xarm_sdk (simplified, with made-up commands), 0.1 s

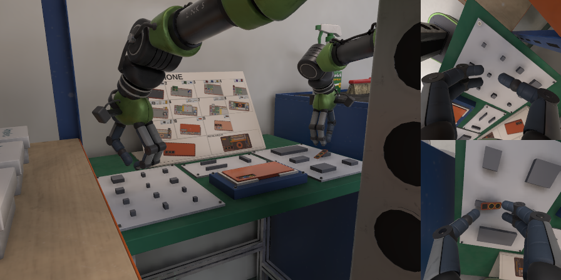R 361 -284 59, -5 0 -100, -32 95 2, 38, tips 0 -28 146, 12 27 146, -12 27 146. L 296 300 85, 0 0 -100, 87 49 0, 22, tips 0 20 130, 12 -19 131, -12 -19 131. Base. Camera -282 428 271, 87 -44 -23, -46 -89 -2
right.set_servo_cartesian([360.6, -283.9, 59.0, 179.0, -2.6, -161.2])
right.set_gripper_position(257)
right.move_thumb(0.0, -28.3, 145.5)
right.move_index(11.5, 27.0, 146.2)
right.move_middle(-11.5, 26.9, 146.3)
left.set_servo_cartesian([295.9, 299.8, 85.1, -180.0, 0.0, 119.6])
left.set_gripper_position(151)
left.move_thumb(0.0, 20.3, 129.7)
left.move_index(11.5, -19.0, 130.6)
left.move_middle(-11.5, -19.2, 130.5)
base.move(0.0, 0.0, 0.0)

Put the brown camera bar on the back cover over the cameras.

right.set_servo_cartesian([360.8, -284.0, 57.4, 179.1, -2.6, -161.2])
right.move_thumb(0.0, -28.5, 144.9)
right.move_middle(-11.5, 27.2, 146.4)
left.set_servo_cartesian([295.9, 299.8, 85.0, -180.0, 0.0, 119.6])
left.move_thumb(0.0, 21.0, 129.7)
left.move_index(11.5, -19.1, 130.5)
left.move_middle(-11.5, -19.3, 130.4)
base.move(0.0, -0.1, 0.0)
